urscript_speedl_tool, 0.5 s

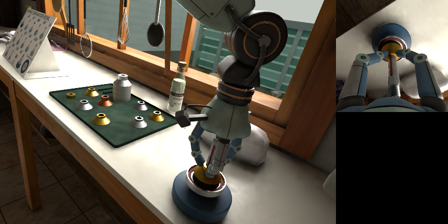R 129 260 342, 0 100 4, 13 -4 99, 22, tips 0 -18 146, 17 10 146, -17 10 146. Base. Camera 351, 7 41 91, 99 -16 0

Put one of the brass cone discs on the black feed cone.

speedl(in_tool([0.000, 0.000, 0.009, 0.00, 0.00, 0.00]), a=5)
rq_move(198)
set_thumb([0.000, -0.022, 0.006])
set_index([0.023, 0.013, 0.008])
set_middle([-0.023, 0.011, 0.007])
set_base([0.000, 0.000, 0.000])
